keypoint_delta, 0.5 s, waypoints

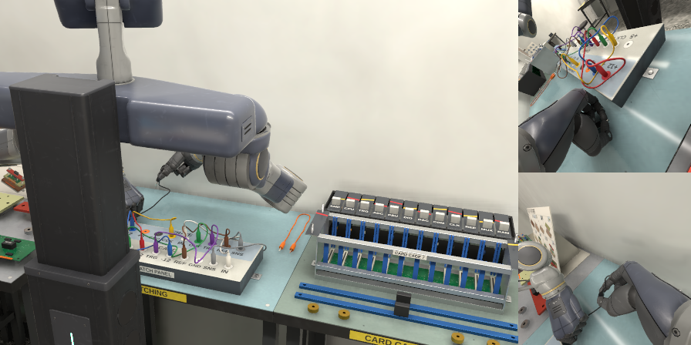R -278 659 1526, -75 63 -20, -14 16 98, 0, tips 14 37 124, 17 56 125, 6 45 63, -10 43 56, -22 42 51. L -377 791 1449, 0 100 0, -72 0 70, 0, tips 18 -37 105, 20 -51 107, 6 -45 63, -10 -42 56, -22 -41 51. Base. Camera 787, 0 39 92, 100 -1 0

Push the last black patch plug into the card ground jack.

R493449458522522497520522506t505528487i505472485m500500500r500500500l501499500 L500455500502500502502500502t501496499i500504498m500501500r500500500l500500500
